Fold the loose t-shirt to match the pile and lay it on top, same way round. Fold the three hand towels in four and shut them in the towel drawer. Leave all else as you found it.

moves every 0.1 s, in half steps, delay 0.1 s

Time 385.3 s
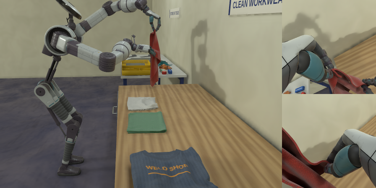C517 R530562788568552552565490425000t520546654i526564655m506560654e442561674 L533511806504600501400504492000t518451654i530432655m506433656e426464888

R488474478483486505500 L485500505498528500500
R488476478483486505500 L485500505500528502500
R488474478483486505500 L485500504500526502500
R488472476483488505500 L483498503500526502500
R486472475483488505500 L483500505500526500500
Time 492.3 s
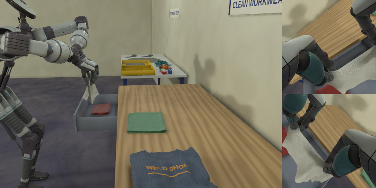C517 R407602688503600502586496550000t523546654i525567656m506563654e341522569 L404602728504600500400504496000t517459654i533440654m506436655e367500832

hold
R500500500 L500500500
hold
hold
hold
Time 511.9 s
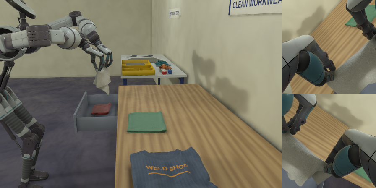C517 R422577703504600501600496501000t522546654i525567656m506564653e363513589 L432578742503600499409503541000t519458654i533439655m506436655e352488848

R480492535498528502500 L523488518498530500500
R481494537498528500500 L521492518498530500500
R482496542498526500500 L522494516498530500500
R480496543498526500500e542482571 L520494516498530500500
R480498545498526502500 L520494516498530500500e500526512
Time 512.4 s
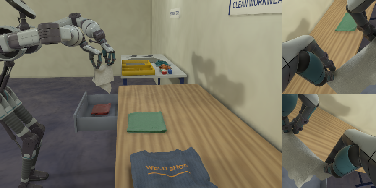C517 R417575713504600500597496477000t522546654i525567656m506564654e373510603 L437576746503600498423503563000t520458654i533439655m506436655e350491852

R480496545498526502500 L520496516498530500500
R480496545500526500500 L520494514500530500500m501510495
R480500545500528500500e531480575 L516500515500528502500
R484500546498526500500e526458582 L516498513498528500500
R485498548498526500500e521442589 L514498515498530500500
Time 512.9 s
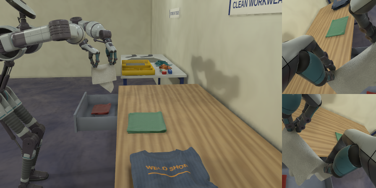C517 R411575724504600499589497454000t521546654i525567656m506564654e382506621 L442575749502600497441503581000t521458654i533439655m507437655e351500854

R487500550498526502500e516448592 L512498514500530500500
R488500553500528502500e512450592 L510500514500528500500
R491500551500526500500e506448592 L510498510500528500500
R493502552500526500500e502450592 L508502510500528502500
R492504554500526502500e499458593 L506506511500530502500
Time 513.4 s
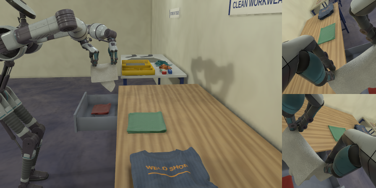C517 R409575737503600498576496435000t521546654i525567656m506564654e386493644 L444575753502600497464504593000t521458654i533439655m507437655e353509854

R494498554500526500500e501474584 L510498512500528500500
R491502549500524500500e505498574 L506504509500526500500
R494502544500522500500e500492569 L507502507500524500500
R495502538500520500500e490472565 L505500507500522500500
R494500533500518500500e492480557 L505500507500520500500
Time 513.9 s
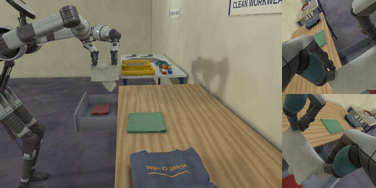C517 R407576750502600497560497420000t521546654i525567656m506564654e387487665 L446576755501600496487504599000t522458654i533439655m507437655e357516851

R493500527500514500500e497496538 L503500505500516500500
R496500522500510500500 L504500503500510500500
L504500501502506500500
R499500504
hold
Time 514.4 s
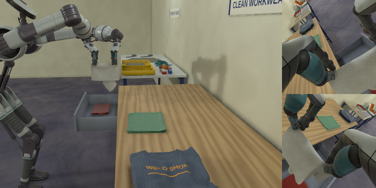C517 R406576756502600497552496414000t521546654i525567656m506564654e386485675 L447576756500600496498504600000t522458654i533439655m507438655e359518849

R498500498500500502500 L500500500
hold
R498500500
hold
hold
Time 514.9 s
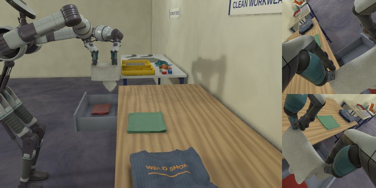C517 R406576756502600497551497414000t521546654i525567656m506564654e386485675 L447576756500600496498504600000t522458654i533439655m507438655e360518849

B504503500
B511509500
B520517500
B528524500
B535529500
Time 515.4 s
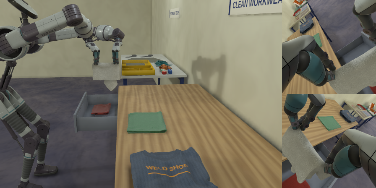C517 R410575760502600497551497414000t521546654i525567656m506564654e389485679 L451575760501600497498503600000t522458654i533439655m507438655e363518852

B540532500
B542535499
B543536499
B542535499
B540533500
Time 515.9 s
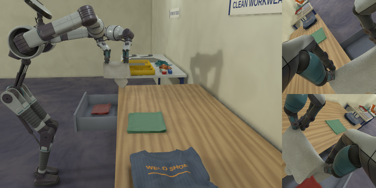C517 R431576779502600497551497414000t521546654i525567656m506564654e408485697 L471576780500600496498504600000t522458654i533439655m507438655e382518871

B536530500
B531525500
B523519500
B515512500
B507506500
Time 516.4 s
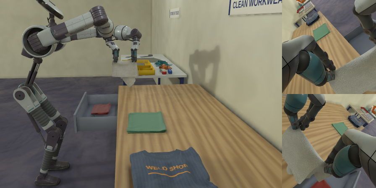C517 R447576794501600497551496414000t521546654i525567656m506564654e425485713 L487577795500600496498504600000t522458654i533439655m507438655e399518886

hold
hold
hold
hold
hold
